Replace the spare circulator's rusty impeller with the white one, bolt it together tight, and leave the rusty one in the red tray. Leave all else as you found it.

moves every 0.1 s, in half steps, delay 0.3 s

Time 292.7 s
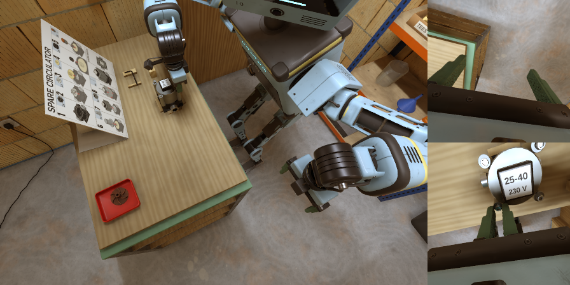C566 R469678385500600500440500580013e454618461 L561657282501600500546500411110e636616294

R498502493500380500500
R500500492500380500500e495520490
R504500493500380500500e497514489
R506500495500380500500e497516491
R504502501501380498500
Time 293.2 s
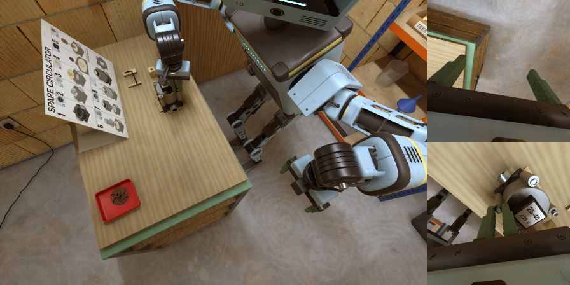C566 R468678383500600500404500472013e452623460 L561657282501600500546500411110e636616294

R503500503501380498500
R503500505500380500500e497512503
R501500504500378500500
R501500504500378500500
R499500504500380500500
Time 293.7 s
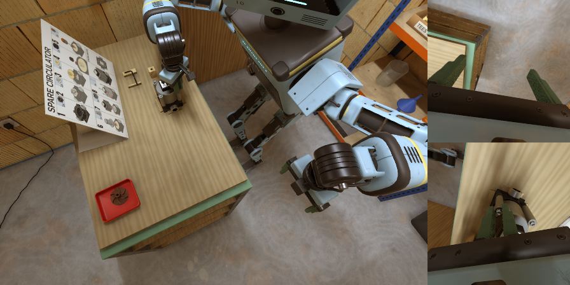C566 R469678384500600500472500404013e451628459 L561657282501600500546500411110e636616294

R497500503501380498500e498512501
R495500503501382498500
R496500501500384500500
R496500499500384500500
R497500495500384500500e499508496
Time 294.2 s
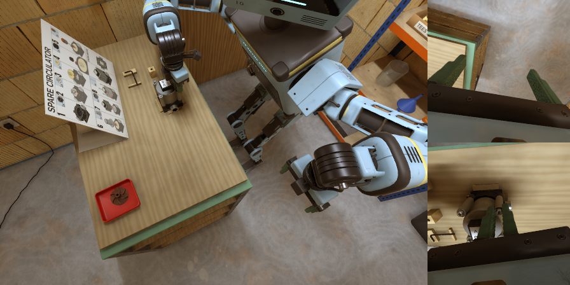C566 R469678385501600500574500433013e450632459 L561657282501600500546500411110e636616294

R497500495500410500500
R501500498500456500500
hold
hold
R500500500500550500487
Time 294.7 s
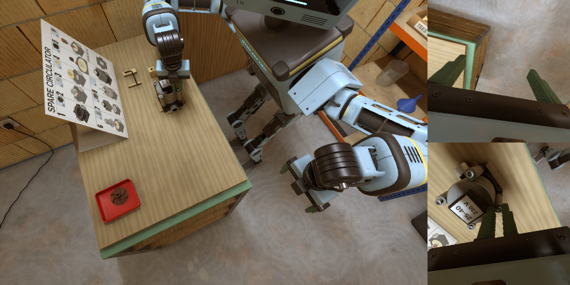C566 R468678384500600500599500510013e450635458 L561657282501600500546500411110e636616294

R500500500502600501500
R500500500501620502500
R500500500499620502500e503480505
R500500500499620502500
R500500500500616500500
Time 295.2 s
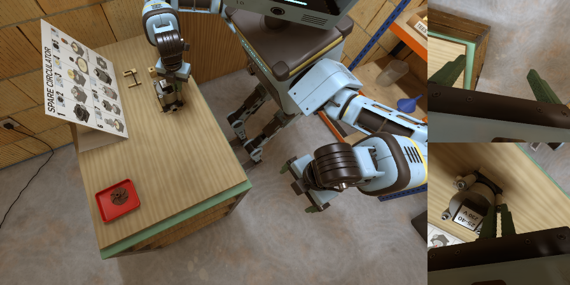C566 R468678384500600500589500454009e450634458 L561657282501600500546500411110e636616294

R500500500500588500500
R500500500500558500500
R500500500500542500500
R501500498500540500500
R501500498500540500500e501488502
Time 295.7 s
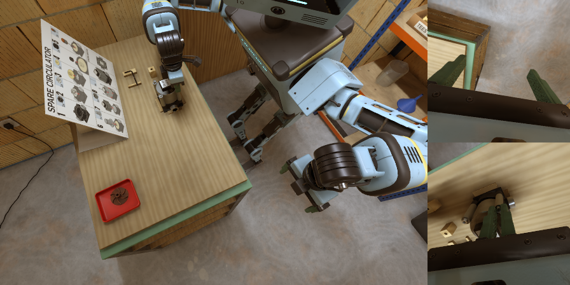C566 R468678384500600500521500402008e450631459 L561657282501600500546500411110e636615294

R501500498500542500500
R501498498499568502500
R501498498499600502500
R501498498498616501500e505480506
R501498498498620501500
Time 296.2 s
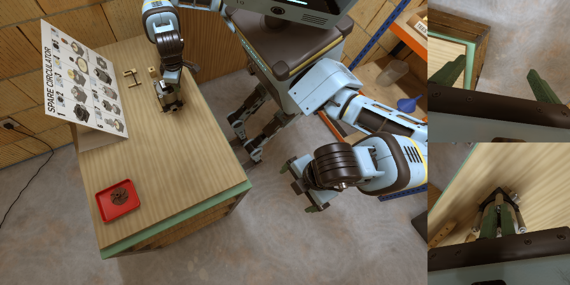C566 R468678384500600501466501406008e451628459 L561657282501600500546500411110e636616294

R501498498499620502500
R501498498500620500500
R501498498498622499500e508474502
R499498498499622502500
R499498498499620502500
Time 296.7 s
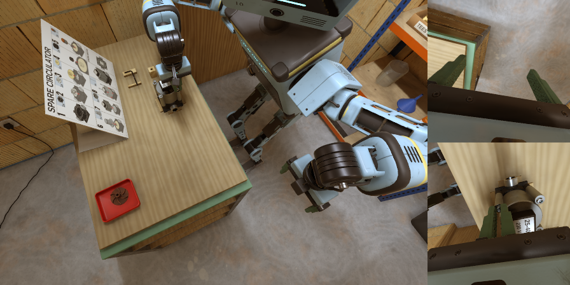C566 R468678384500600501402500478008e452624460 L561657282501600500546500411110e636616294

R499498498499620502500
R499498498499622502500
R499498498499622502500e511472499
R499498498499620502500
R499498498499620502500
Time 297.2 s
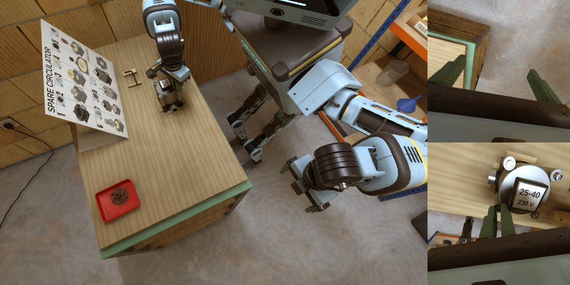C566 R468678384500600500438500579008e454618460 L561657282501600500546500411110e636616294

R499498498500620500500e513470498
R498498499500618500500
R498498499499592502500
R498498499501560502500
R498498499500544500500
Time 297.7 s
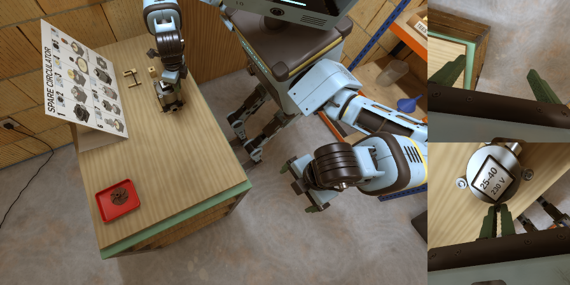C566 R468678384500600500551500586008e457611460 L561657282501600500546500411110e636616294

R498498499500540500500
R498498499500540500500
R498498499500538500500
R498498499500524500500
hold
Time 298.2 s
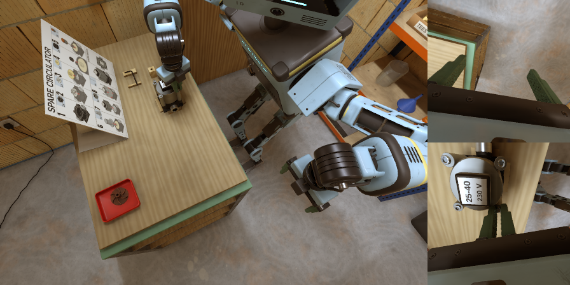C566 R468678384500600500579500561008e458608460 L561657282501600500546500411110e636616294

hold
R501496498500454500510
R504496495500408500504
R505496497500390500500e490520497
R506500502500390500500
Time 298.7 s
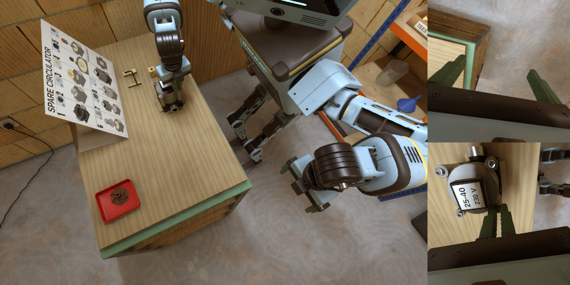C566 R468678384500600500578500563010e458608459 L561657282501600500546500411110e636616294

R503500505500390500500
R501500504500390500500
R499502504500388500500e491522503
R499502504500388500500
R497500503500390500500
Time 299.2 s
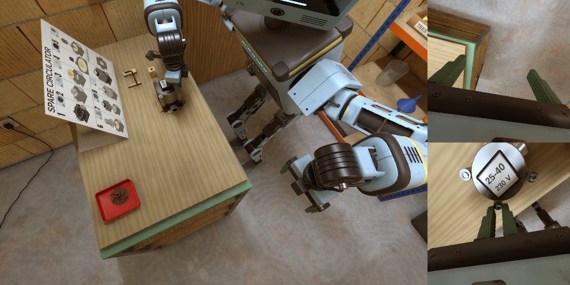C566 R469678384500600500487500599012e455615460 L561657282501600500546500411110e636616294

R497500503500390500500e493520504
R496500499501390498500
R495500494501398498500
R498500493500436500500
R499500498500476500500
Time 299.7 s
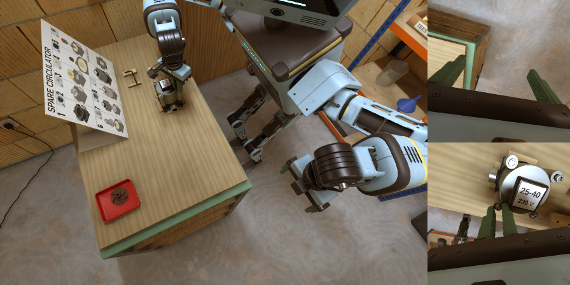C566 R469678385500600500408500540012e453621461 L561657282501600500546500411110e636616294

hold
hold
R500500500500546500487e504486499
R500500500500594500500
R500500500499612502500
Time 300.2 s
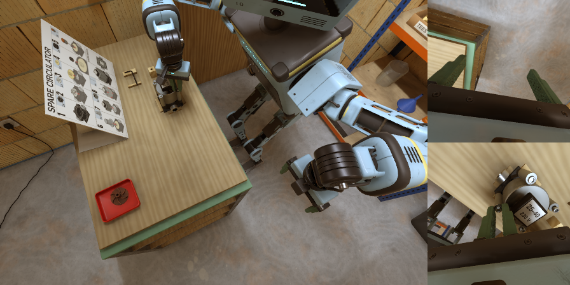C566 R468678384500600500401500512012e452623460 L561657282501600500546500411110e636616294

R500500500499612502500
R500500500500496500500
hold
hold
hold
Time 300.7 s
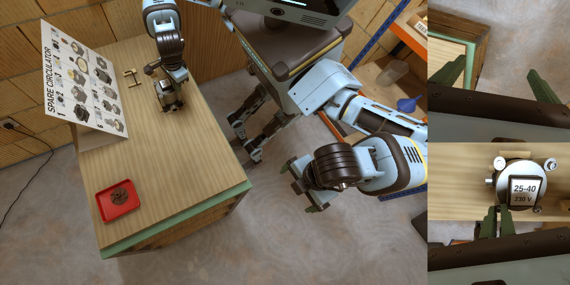C566 R468678384500600500428500570008e453619460 L561657282501600500546500411110e636616294

hold
R500500500500500500510
R500500500500500500505
hold
hold
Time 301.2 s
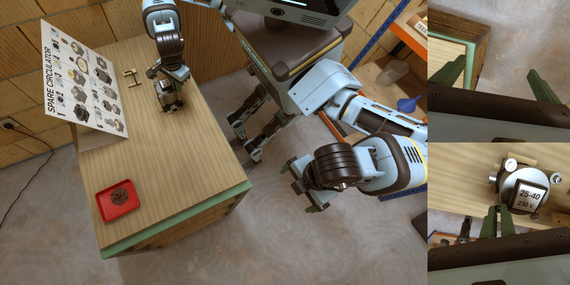C566 R468678384500600500420500560016e453620460 L561657282501600500546500411110e636616294

hold
hold
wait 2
R500494500500456500500e500500500
R500486500500412500500
R500478500500394500500
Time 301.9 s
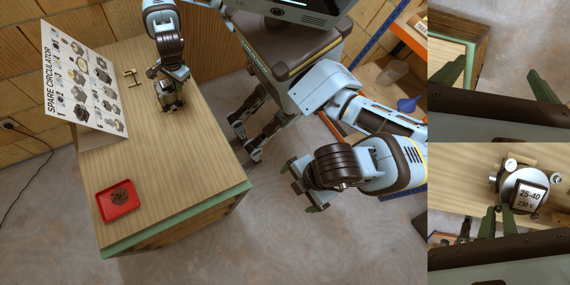C566 R468678384500600500420500560013e453620460 L561657282501600500546500411110e636616294

R498472501501394498500
R491472503501394498500e499502502
R484480506500392500500
R472486508500392500500
R462488514500394500500
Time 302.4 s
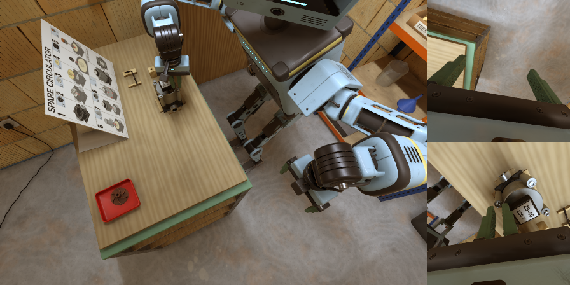C566 R467671384500600500407500465013e452622460 L561657282501600500546500411110e636616294

R455492518500396500500e495514517
R451494518500398500500e496512522
R451496518500398500500e495514515
R454500515500398500500e495518515
R458504514500396500500e495518509
